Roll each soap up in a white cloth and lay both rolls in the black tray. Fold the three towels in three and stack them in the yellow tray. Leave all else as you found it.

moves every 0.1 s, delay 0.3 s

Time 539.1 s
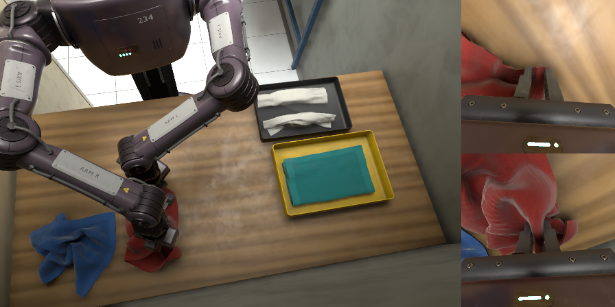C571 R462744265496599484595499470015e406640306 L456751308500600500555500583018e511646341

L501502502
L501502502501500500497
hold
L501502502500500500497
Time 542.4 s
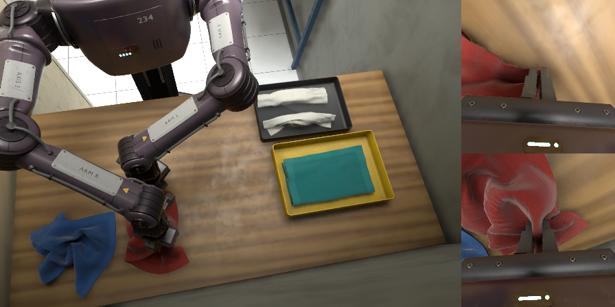C571 R462744265496599484595499470011e406640306 L456751308500600500555500583004e512645341

R499483501 L504480503500501500500
R499481502500501501500 L505478504
R499481503500503501500 L506478503500504500500
R499481503500504500500 L507479503501506500500
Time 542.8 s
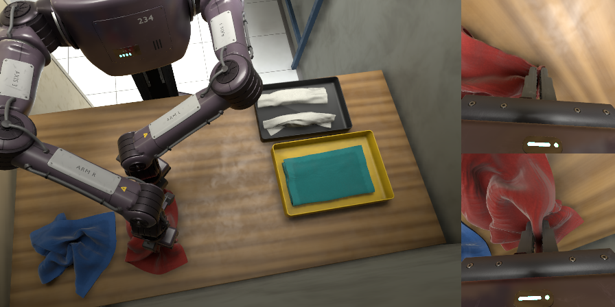C571 R462740265496599484595499470010e405638306 L457747309500600500556500583004e513643342

R497481503500505500500 L508478504501509500500
R496481503500506500500 L508479504500510500500
R497482504500506499500 L507481503500510500500
R498485504500505499500 L506484503500509500500
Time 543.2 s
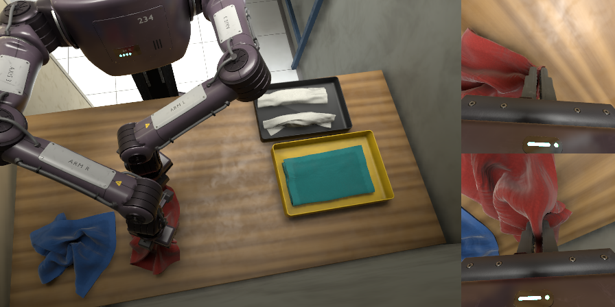C571 R461732266495599485594499466010e404634307 L459737310500600501561499579004e517637343

R498490503500504500500 L505489502500507500500
R499494502 L503493502500504500500
R499496502
R499498502499501500500 L501499501500501500500
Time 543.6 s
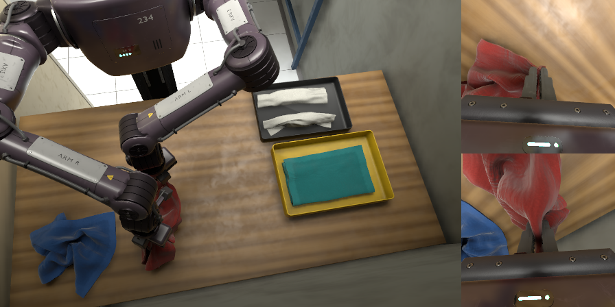C571 R460725267495599485591498458010e401631307 L462729311500600501573500569004e521631346

R500499501
hold
hold
hold
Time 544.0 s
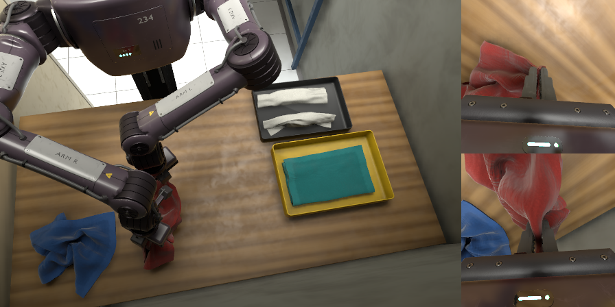C571 R460724267495599484590498457010e400630308 L463728311500600501574499567004e521630346

L500499502
hold
hold
hold
hold
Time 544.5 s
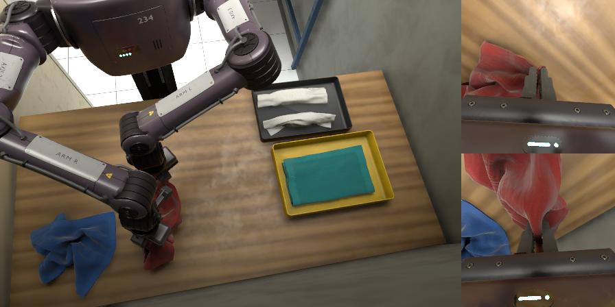C571 R460724267495599484590498457010e400630308 L463728311500600501574499568004e521630346

R500501501 L500501501
R500504501 L500503501
R500508502 L500505501e495502498
R500511502 L499508500e495502498
R500514501 L498510500
R500516500 L499511501
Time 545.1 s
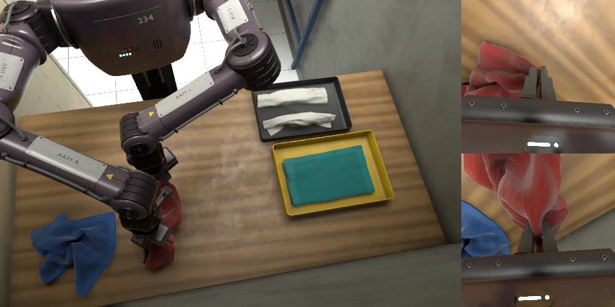C571 R460726267495599484590498457010e401631307 L463730311500600501574499568004e521630346

R500517501 L499512500
R500516501 L499512500
R500514501e507508499 L499510500
R500512502e507505500 L499508501
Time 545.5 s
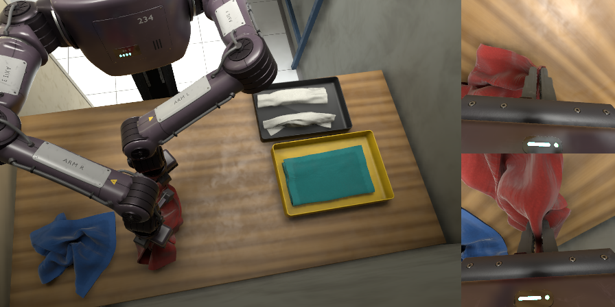C571 R460733267495599484590498457010e402635306 L462735310500600501574499568004e519633345

R501508502 L500506501
R500505501 L500503501
L500501501
hold
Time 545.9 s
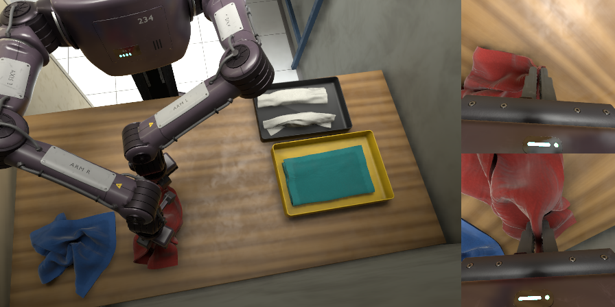C571 R460739267495599484590498457010e403638306 L462739310500600501574499568004e518636344

hold
hold
R500499502500500500514
hold
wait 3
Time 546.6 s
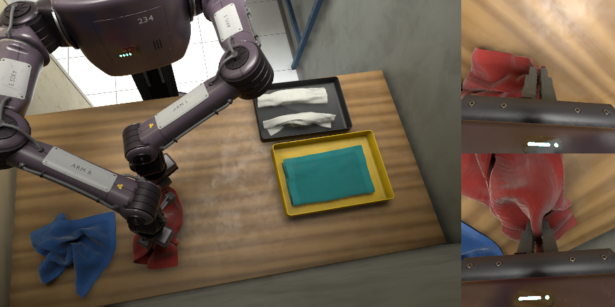C571 R460740267495599484590498457010e403638306 L462740310500600501574499568004e518636344

hold
R500500501
hold
hold
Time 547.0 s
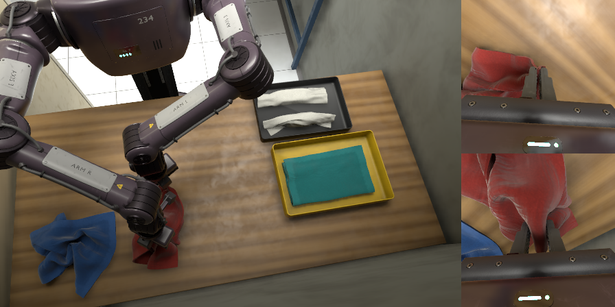C571 R460740266495599484590498457024e403638306 L462740310500600501574499568004e518636344

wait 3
R500498501
R500497502
R500495502
R500494502
R500494502
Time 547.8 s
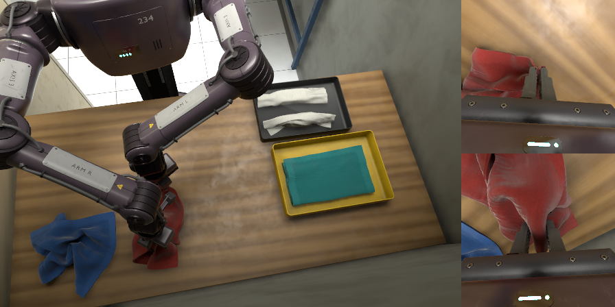C571 R460740266495599484590498457024e403638306 L462740310500600501574499568004e518636344

R500494502
R500495502
R500496502
hold
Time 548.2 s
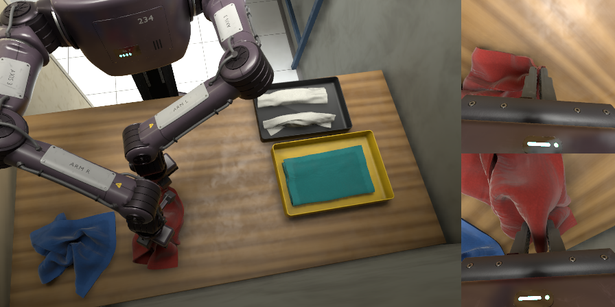C571 R460737267495599484590498457024e403637306 L462740310500600501574499568004e518636344

R500499501
hold
hold
R500499501500500500490
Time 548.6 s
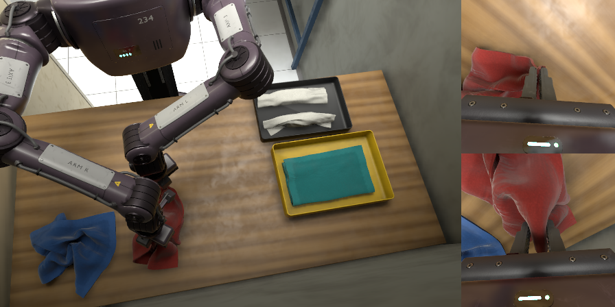C571 R460736267495599484590498457024e402636306 L462740310500600501574499568004e518636344

R500499501500500500490
R500499501500500500490
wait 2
R500500502500500500493
R500499502500500500493
R500499501500500500493
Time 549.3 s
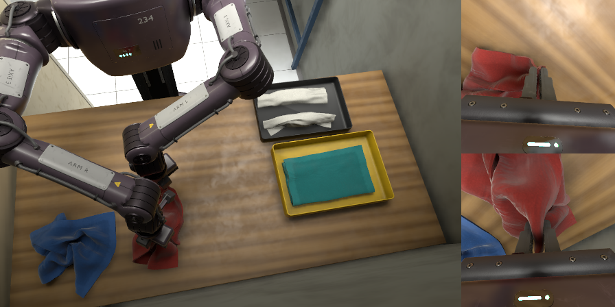C571 R460736267495599485590498457015e402636306 L462740310500600501574499568004e518636344

hold
R500499502500500500494
R500499502500500500495
R500499501499500500495
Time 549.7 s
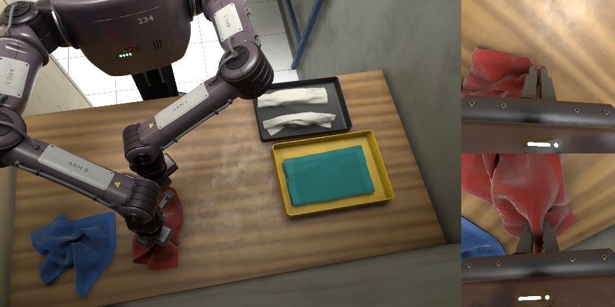C571 R460736267495599485590498457010e402636306 L462740310500600501574499568004e518636344

hold
hold
hold
hold
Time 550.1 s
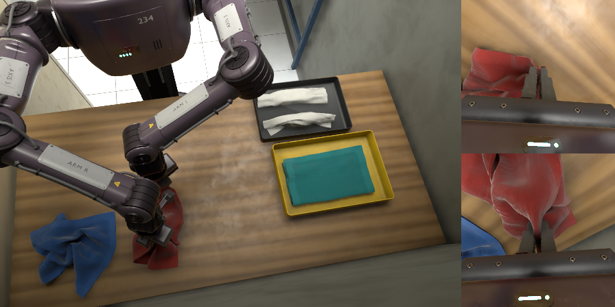C571 R460736267495599484590498457008e402636306 L462740310500600501574499568004e518636344

R500495502 L502495501500502500500
R500491502500501500500 L503490501500504500500
R499484502500503499500 L506483501499508500500
R499477502499504498500 L509478502500511500500
R499470501499504498500 L511471501500513500500
R498468502499505498500 L512468501500515500500
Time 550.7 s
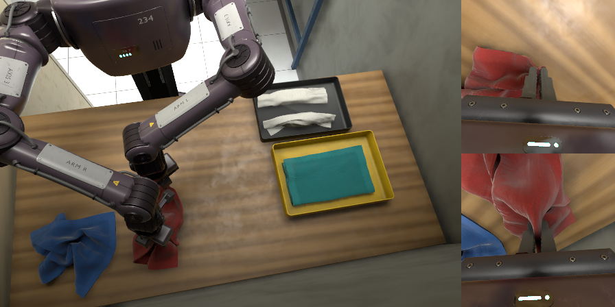C571 R460734267495599484590498456008e401634307 L462737310500600501577500564004e520633345

R498468502499506497500 L513467501500516500500
R498470502499506497500 L513468500499516500500
R498472502499506498500e495487504 L512471499499516500500e506478512
R499475503499506498500e497484506 L512475500499516499500
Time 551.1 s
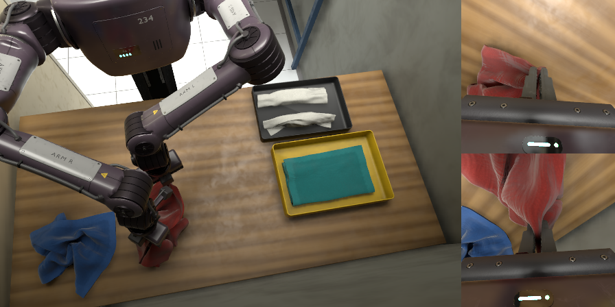C571 R459721267497598483586493450007e396629308 L467724309500600500588500547004e524623350

R499479503499506497500e496483507 L512479499498516499500
R498482503499506497500 L512481499497516499500
R498482503499507497500 L512482499497516498500
R498482504499507497500 L512482498497515498500
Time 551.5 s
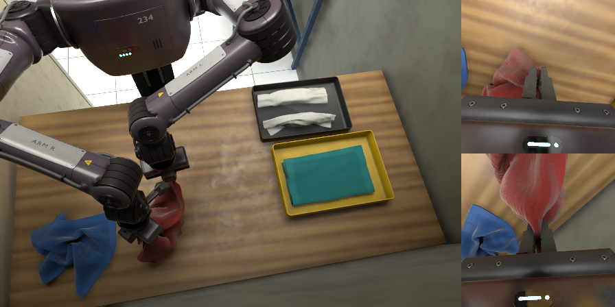C571 R458711268500598482582490443007e393623310 L472713309500600498596500527004e526616354

R498483504499507497500e496490505 L512482498497515498500
R499483504499507497500e497486507 L512482499497516498500
R499482504499506497500e497489506 L512482499497516498500
R499482504499506497500 L512482499498515498500
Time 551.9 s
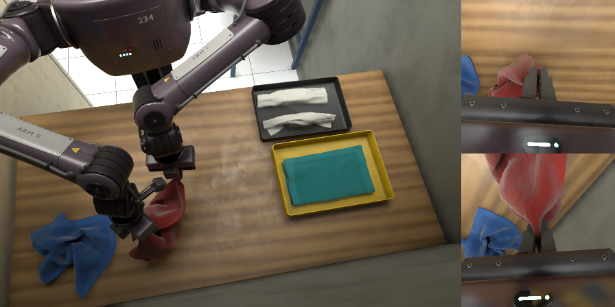C571 R457702269503598480574485435007e389617313 L478704307502600493600498500004e530609361

R498485504499506497500 L511484499498514498500
R498487503499505498500 L509486499498512498500
R499491502500504499500 L506490499499509498500
R500494502500502499500e502494503 L504494500499505498500
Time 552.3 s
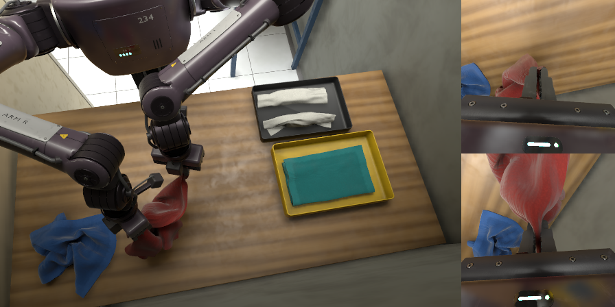C571 R457695270505597478567480428007e386614315 L483696306503599489597495477004e532604366

L502497501499502499500
R500498502
hold
R500499501
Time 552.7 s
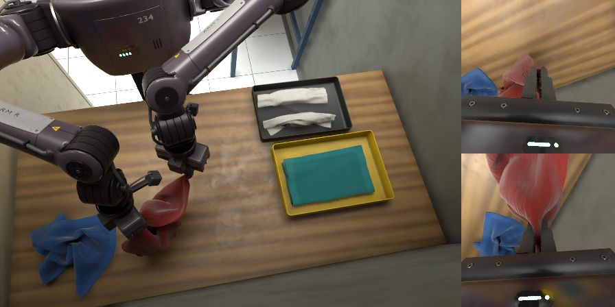C571 R456691270506597477563479426007e385611316 L486693305504599486594492466004e533602368

L500500501500501500500
hold
hold
hold
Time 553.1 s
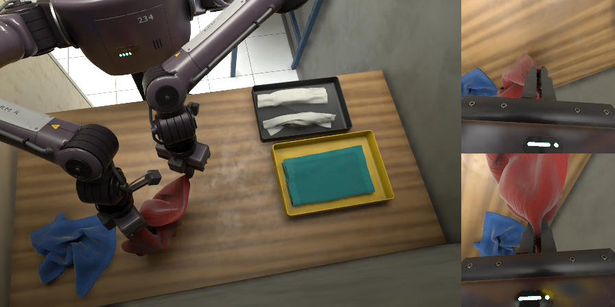C571 R456691271506597477563479426007e385611316 L486692305504599486594492466004e533602368

hold
hold
hold
R500499501500501500509
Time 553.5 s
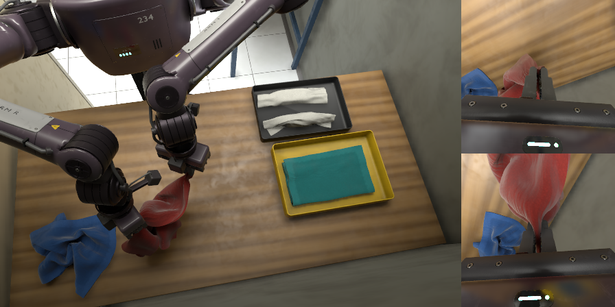C571 R456691271506597477563479426007e385611316 L486693305503599486593492465004e533602368

hold
R500499502
hold
R500499501499500499509
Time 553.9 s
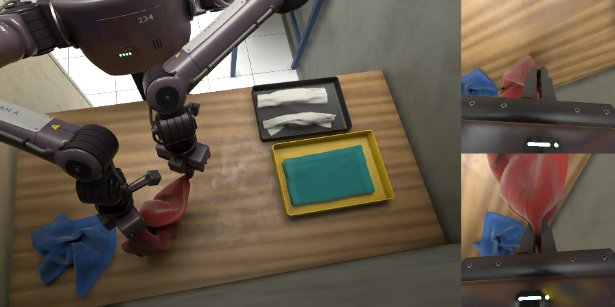C571 R456691270506597477563479425007e385611316 L486693305503599486593492465004e533602368

R500499501
R500499501500500500509
hold
R500499502500500500509
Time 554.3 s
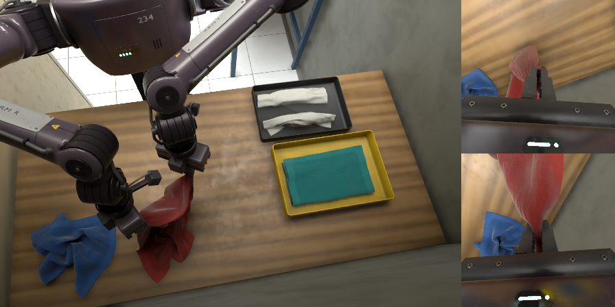C571 R456691271506597477563478425010e385611316 L486693305503599486593492465004e533602368

hold
hold
hold
hold
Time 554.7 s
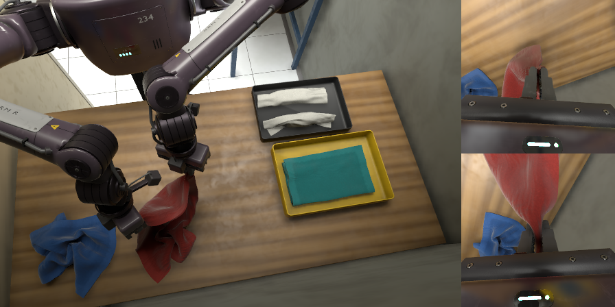C571 R456691271506597477563478425010e385611316 L486693305503599486593492465004e533602368

hold
hold
hold
hold
R500499501500500500490
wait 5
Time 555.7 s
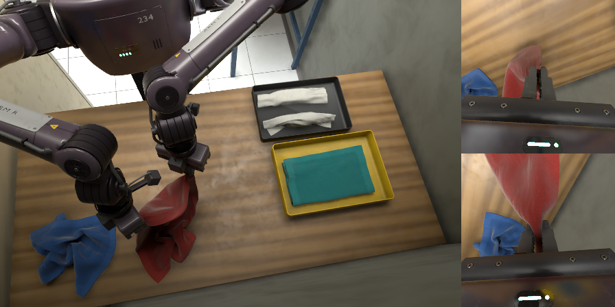C571 R456691271506597477563478425010e385611316 L486693305504599486593492465004e533602368

hold
R500498502 L501497501500502500500
R500495502499502500500 L503494499499504499500
R500491502499504499500 L506490498498508498500
R499489503498505498500 L509487497498511497500
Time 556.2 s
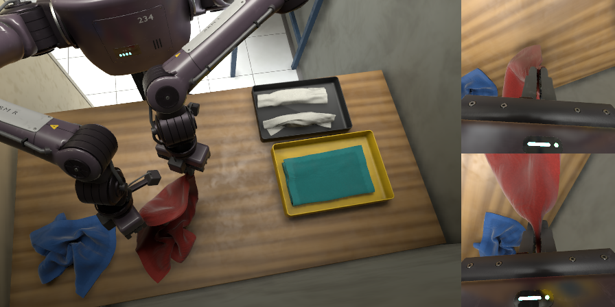C571 R456691271506597477563479425007e385611316 L486693305503599486593492465004e533602369

R499486503498506498500e499492506 L510484495497514497500
R499484503498506498500e501487510 L511481494497516496500
R499484504498507498500e500489508 L512480494497516495500
R500484504498507497500 L512480494497516495500
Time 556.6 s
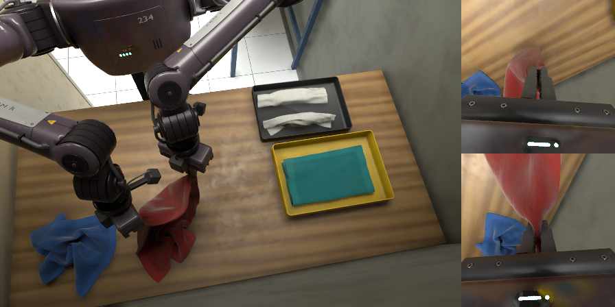C571 R456688271506597475559476423007e384610317 L488689304504599484589489456004e533600371

R500484503498507497500 L512481493497516495500
R499484502498507497500 L511481493497516495500e497491511
R499483502497507497500e499491508 L512480494497516495500
R499482503497506497500e500487512 L512479494496516494500
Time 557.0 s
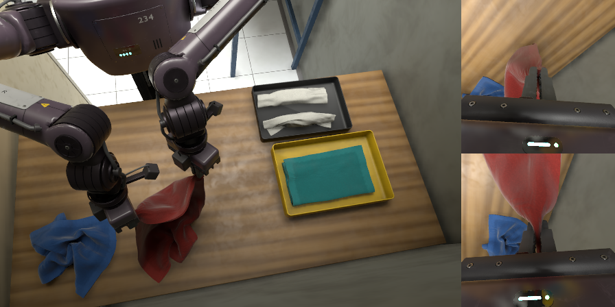C571 R456681272507596472550472418007e383606321 L493681301506597478575481436004e533596376

R499480503497506497500e500489510 L512477492495515494500
R499477502496506497500 L513474490495513494500e503499504
R499474500495505497500 L513471489494511494500e506502502
R499473498494504497500 L513470488494510494500e506502502
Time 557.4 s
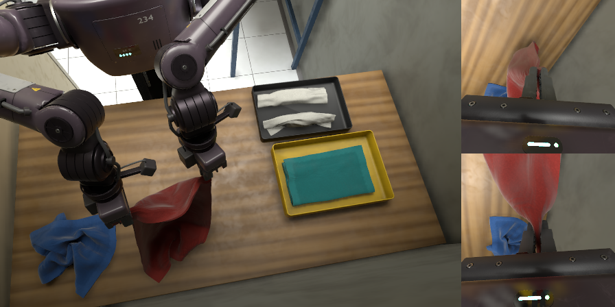C571 R456673273509594467539466414007e381601326 L499671296508595470552471420004e532591383

R500474499494504496500e498490511 L512471489494509494500e502499503
R500478500495503497500e499488513 L510476491494507494500
R499484501496502498500e501492509 L507481494495505496500
R499489501 L504488497497503498500
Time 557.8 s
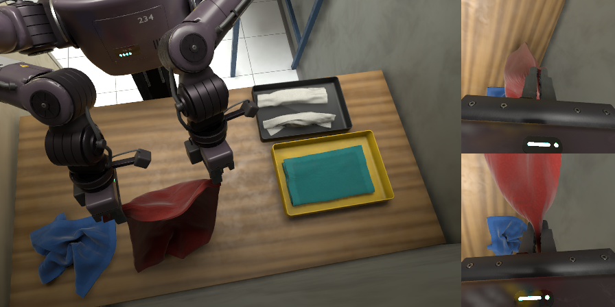C571 R455663272510591460532459415007e380598329 L504660291510592462537461416004e535591385

R500495500499501499500 L502495499
L501499500500501499500
hold
hold
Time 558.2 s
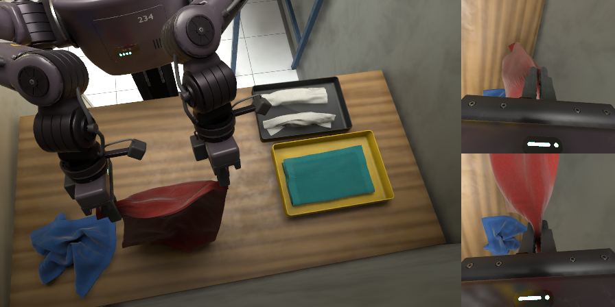C571 R455656272511588455528454416007e379594333 L508651288511589455528454416004e534590387

R499499502
hold
hold
R499499501 L499499501
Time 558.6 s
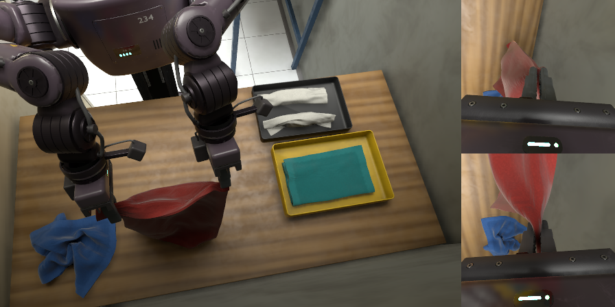C571 R455656272511588455528453416007e379594333 L508651288512589455527454416004e534590387

hold
hold
hold
R500497502 L500497502
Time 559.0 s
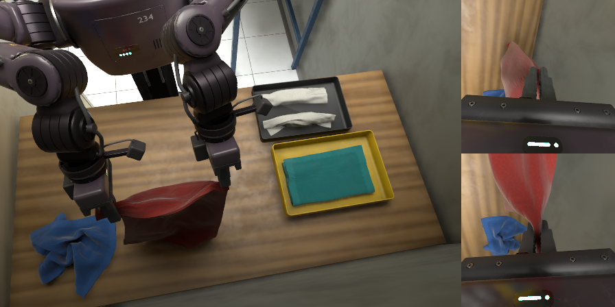C571 R455656272512588455528453416007e379594333 L508651288512589455527454416004e534590387

R500491501e503493499 L500492502e500494498
R500484501e503484499 L500484502e500485497
R500477502e502479499 L500477502e499480498
R500473502e503479500 L499473502e498479498
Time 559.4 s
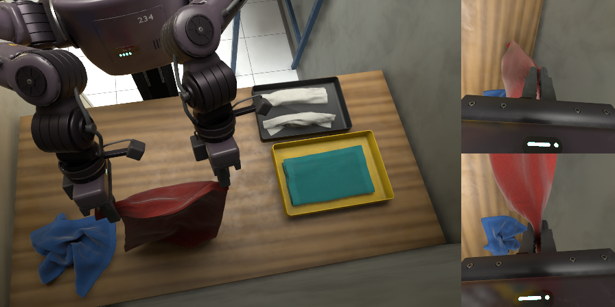C571 R455655272512588455528453416007e379593334 L508651288512589455527454416004e534589387

R500476501e503480499 L499476501e498480498
R499479501e502481498 L500479501e499481497
R499479501e502481498 L500480501e499481498
R500479501e502481499 L500480501e499481498
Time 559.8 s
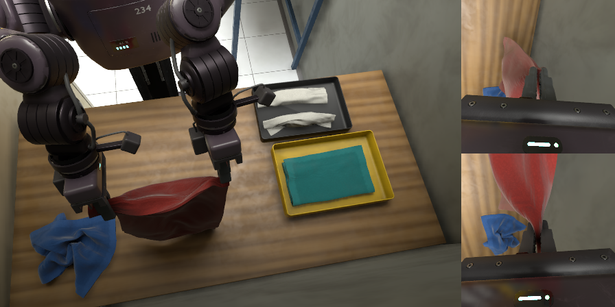C571 R455645272512588455528453416007e379583334 L508640288512588455527453416004e534579387

R500481501e502481498 L500481502e500482497
R500481502e502481498 L500481502e500481497
R499484502e501482497 L499485501e501482497
R499491501e501488497 L499491501e501488496
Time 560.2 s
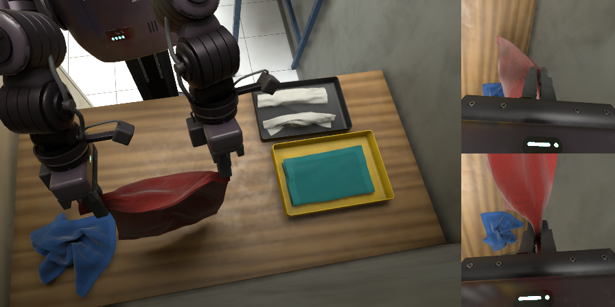C571 R455637272512588455528453416007e379577334 L508632288512589455527454416004e533573387

hold
hold
hold
L500498502
